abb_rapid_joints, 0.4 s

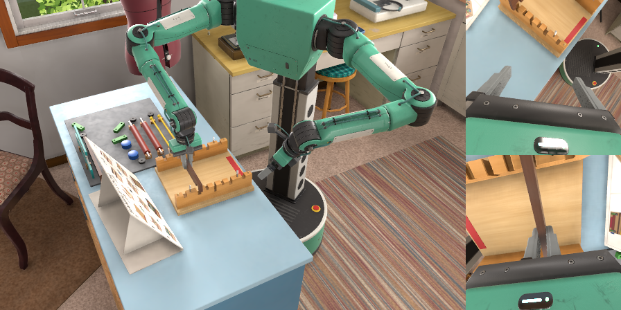R joints 87 23 -111 89 88 -68 9, 601 -83 110, -1 0 -100, 85 -53 -1, 11. L joints 76 61 -83 104 108 -67 -56, 562 246 236, -2 -53 -85, -100 4 1, 110. Torso joints 781. Base. Camera 1602 760 1267, -64 -41 -65, -54 84 0
T_ROB_R: MoveAbsJ [86.9,23.2,-111.2,88.9,87.6,-67.5,8.6], vmax, fine, tool0;
T_ROB_R: g_MoveTo 10.9;
T_ROB_L: MoveAbsJ [76.0,60.8,-83.1,103.6,108.0,-66.9,-55.6], vmax, fine, tool0;
T_ROB_L: g_MoveTo 110.0;
Set_torso [780.5];
Set_base [0.0,0.0,0.0];

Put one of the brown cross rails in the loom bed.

T_ROB_R: MoveAbsJ [86.8,23.4,-111.3,89.1,87.4,-67.4,8.6], vmax, fine, tool0;
T_ROB_R: g_MoveTo 0.0;
